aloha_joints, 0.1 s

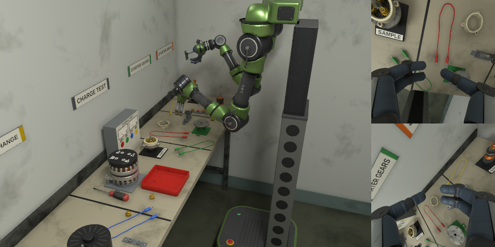R joints 25 8 133 50 -77 116, 581 -329 400, 71 -7 -70, -52 -72 -46, 25, tips 0 -22 130, 12 21 131, -12 21 131. L joints -17 5 112 36 -86 120, 511 21 188, 19 -7 -98, 15 -98 10, 25, tips 0 22 130, 12 -21 131, -12 -21 131. Torso joints 769. Base. Camera -121 1607 964, 32 -84 -44, -94 -35 -2
[-0.297, 0.086, 1.951, 0.622, -1.492, 2.091, 0.20, 0.000, 0.022, 0.130, 0.012, -0.021, 0.131, -0.012, -0.021, 0.131, 0.441, 0.132, 2.320, 0.867, -1.351, 2.018, 0.20, 0.000, -0.022, 0.130, 0.012, 0.021, 0.131, -0.012, 0.021, 0.131, 0.769, 0.000, 0.000, 0.000]

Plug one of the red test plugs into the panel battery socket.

[-0.296, 0.088, 1.955, 0.623, -1.497, 2.092, 0.20, 0.000, 0.022, 0.130, 0.012, -0.020, 0.131, -0.012, -0.020, 0.131, 0.441, 0.136, 2.321, 0.866, -1.354, 2.022, 0.20, 0.000, -0.022, 0.130, 0.012, 0.021, 0.131, -0.012, 0.021, 0.131, 0.744, 0.000, 0.000, 0.000]
